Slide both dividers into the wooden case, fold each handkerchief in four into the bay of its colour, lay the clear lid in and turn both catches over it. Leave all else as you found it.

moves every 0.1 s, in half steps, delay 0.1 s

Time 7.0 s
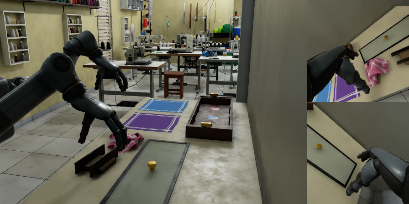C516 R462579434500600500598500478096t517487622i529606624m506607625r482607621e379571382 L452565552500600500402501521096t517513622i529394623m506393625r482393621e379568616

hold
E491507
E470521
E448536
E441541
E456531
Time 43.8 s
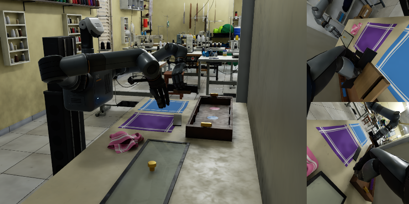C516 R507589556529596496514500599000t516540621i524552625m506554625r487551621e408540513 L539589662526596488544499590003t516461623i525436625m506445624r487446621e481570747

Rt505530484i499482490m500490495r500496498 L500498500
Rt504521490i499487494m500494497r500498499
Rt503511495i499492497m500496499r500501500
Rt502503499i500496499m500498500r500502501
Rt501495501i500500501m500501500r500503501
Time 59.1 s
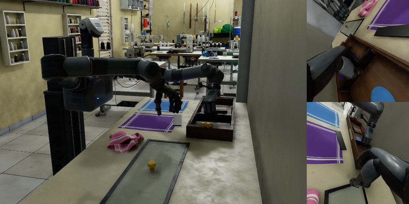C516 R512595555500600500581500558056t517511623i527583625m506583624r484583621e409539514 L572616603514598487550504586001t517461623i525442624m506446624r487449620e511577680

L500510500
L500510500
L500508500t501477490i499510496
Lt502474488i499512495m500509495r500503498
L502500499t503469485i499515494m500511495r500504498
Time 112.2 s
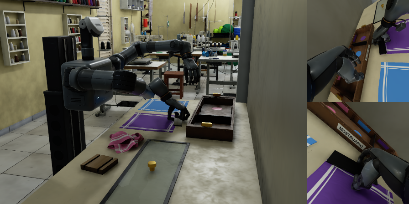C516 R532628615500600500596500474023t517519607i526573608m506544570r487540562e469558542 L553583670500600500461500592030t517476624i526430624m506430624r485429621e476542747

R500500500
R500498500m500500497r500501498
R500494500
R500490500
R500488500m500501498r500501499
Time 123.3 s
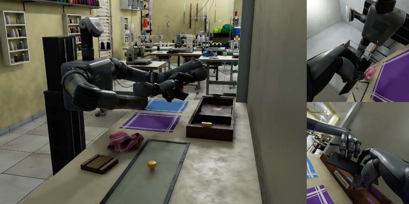C516 R529592613561570538566429525023t518519608i526572609m506545565r487542558e436567515 L524587628454564438570569519022t517472624i525434625m506434625r486434621e501591715

hold
L500500500
Lt500496500i500505500m500504500r500502500
Lt500494500i499507500m500506500r500505500
Li499507500m500506500
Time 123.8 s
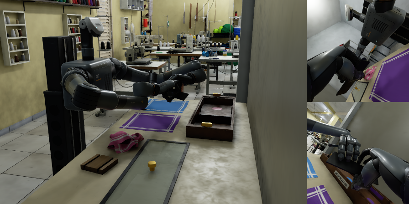C516 R529592613561570538566429525023t518519608i526572609m506545565r487542558e436567515 L523587628454564438570569519015t517469624i525438625m506437625r486436621e501591714

Lt500495499i499508499m500506499r500505500
Lt500495499i499508499m500506499r500505500
Lt500496500m500506500r500505500
Lt500501500i500501499m500505500r500505500
Lt500499500i500503499m500499500r501506500
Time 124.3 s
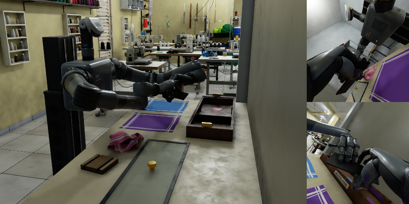C516 R529592613561570538566429525023t518519608i526572609m506545565r487542558e436567515 L523587628454564438570569519004t517467624i524445625m506447625r487444621e501591714

Lt501486495i499510497m500502498r501508500
Lt503472488i499517493m500506496
Lt505464482i498522489m500509495
Lr500506497
Li498522489
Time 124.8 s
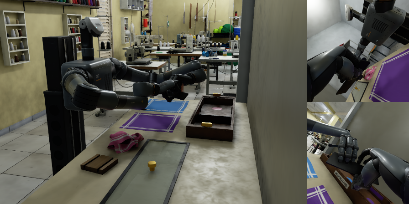C516 R529592613561570538566429525023t518519608i526572609m506545565r487542558e435567515 L523587628454564438570569519000t517463623i524446625m506448623r487450621e501591715

hold
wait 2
Rt500502500i500498500
Rt499500500i500499500
Rt500499500i500501500
Rt500498500i500502500
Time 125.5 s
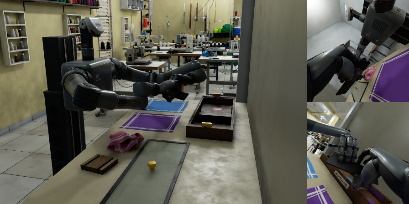C516 R529592613561570538566429525023t517519608i526573609m506545565r487542558e435567515 L523587628454564438570569519000t517463623i524446625m506448623r487451621e501591714

Rt500497500i500503500
Rt500497500i500503500
Rt500496501i500504501m500499504r500499503
Rm500500506r500499505
Rm500500506r500499505
Rm500500505r500499505
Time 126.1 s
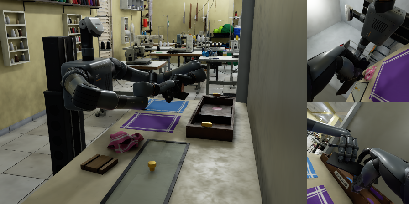C516 R529592613561570538566429525031t517514609i527578610m506544569r487541562e436567515 L523587628454564438570569519000t517463623i524446625m506448623r487451621e501591714

Rm500499504
hold
Rm500500502r500500501
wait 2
Re494532500
Re490554501
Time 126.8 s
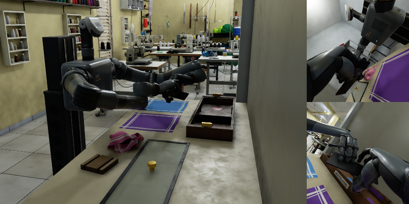C516 R529592613561570538566429525031t517513609i527578610m506544575r487540566e435569515 L523587628454564438570569519000t517463623i524446625m506448623r487451621e501591714

R499500498e486562502
Re487562506
R501500498e488560510
Re486562510
R499502498e488564516
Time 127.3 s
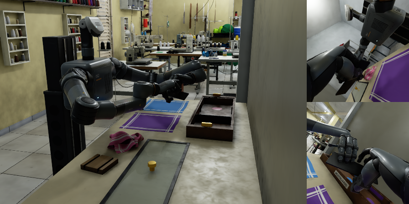C516 R529592613560570538566429525031t517513609i527578610m506544575r487540566e432586517 L523587628454564438570569519000t517463623i524446625m506448623r487451621e501591715

Re487564520
Re488564524
R499500498e488564529
Re489564533
Re488562537
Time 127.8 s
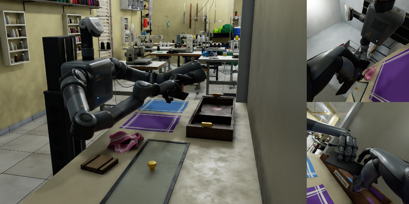C516 R529592613561570538566429525031t517513609i527578610m506544575r487540566e428603523 L523587628454564438570569519000t517463623i524446625m506448623r487451621e501591714

Re488564543
R498500501498500501500e490564549
R498502499e489562555
R499504498
R499500498500500500500
